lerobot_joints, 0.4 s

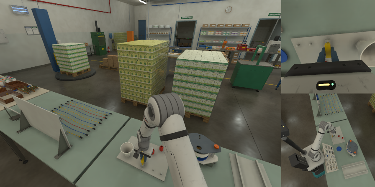R joints -27 44 111 0 25 44, 503 221 72, 0 0 -100, 30 96 0, 17. Torso joints 599. Base. Camera 14 164 838, 87 14 -48, 15 -99 0
{"j1.pos": -26.6, "j2.pos": 43.5, "j3.pos": 111.2, "j4.pos": -0.5, "j5.pos": 25.3, "j6.pos": 44.2, "grip.pos": 15, "t1.pos": 599.4, "forward.pos": 0.0, "left.pos": 0.0, "turn_left.pos": 0.0}

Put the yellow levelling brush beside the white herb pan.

{"j1.pos": -25.5, "j2.pos": 38.9, "j3.pos": 112.0, "j4.pos": -0.3, "j5.pos": 29.2, "j6.pos": 42.9, "grip.pos": 0, "t1.pos": 599.4, "forward.pos": -0.1, "left.pos": 0.0, "turn_left.pos": 0.0}
